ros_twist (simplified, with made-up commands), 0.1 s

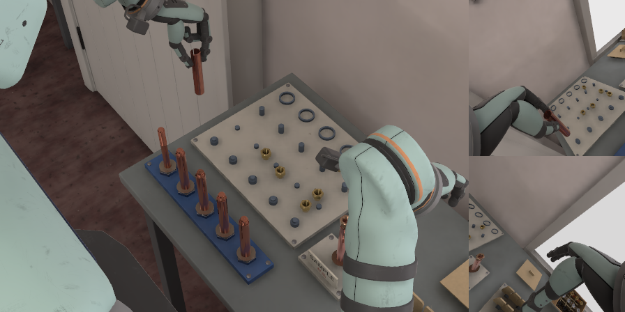R 449 -130 269, 0 0 -100, 100 0 0, 81, tips 13 -10 103, 18 89 104, 3 90 105. L 431 314 218, -2 -23 -97, -100 10 0, 5, tips 13 -26 105, 14 -49 106, 5 -38 53. Base. Camera 2 -404 998, 35 52 -78, 80 -61 -4

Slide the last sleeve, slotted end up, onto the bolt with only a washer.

right_twist: {linear: {x: 0.000, y: 0.000, z: 0.000}, angular: {x: 0.00, y: 0.00, z: 0.00}}
right_gripper: {position: 0.081}
right_thumb: {thumb_x: 0.000, thumb_y: 0.000, thumb_z: 0.000}
right_index: {index_x: 0.000, index_y: 0.000, index_z: 0.000}
right_middle: {middle_x: 0.000, middle_y: 0.000, middle_z: 0.000}
left_twist: {linear: {x: -0.195, y: 0.004, z: -0.005}, angular: {x: 0.00, y: -0.01, z: -0.20}}
left_gripper: {position: 0.000}
left_thumb: {thumb_x: 0.000, thumb_y: 0.000, thumb_z: 0.000}
left_index: {index_x: 0.000, index_y: 0.000, index_z: 0.000}
left_middle: {middle_x: 0.000, middle_y: 0.000, middle_z: 0.000}
cmd_vel: {linear: {x: 0.000, y: 0.000}, angular: {z: 0.00}}
